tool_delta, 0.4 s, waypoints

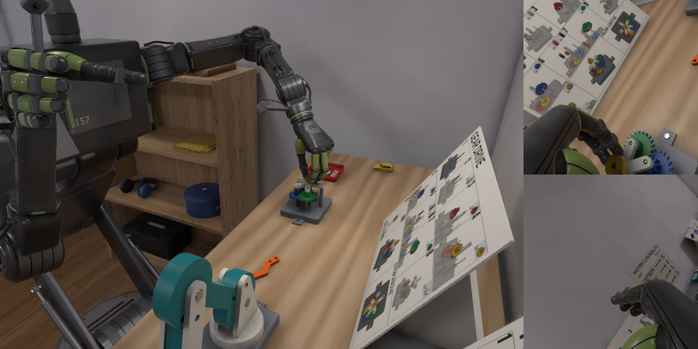R -159 63 366, 96 2 -28, -26 -23 -94, 96, tips 15 -12 123, 21 106 124, 4 106 125, -13 107 122, -28 104 102. L 116 392 819, 0 100 0, -54 0 84, 15, tips 15 -32 124, 24 -63 125, 6 -62 126, -10 -43 56, -22 -42 51. Base. Camera 491, 0 43 90, 100 1 0

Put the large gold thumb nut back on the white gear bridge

R500500499500500500500 L500502500500501559485t501476491i497516494m500515494r500500499l500500500
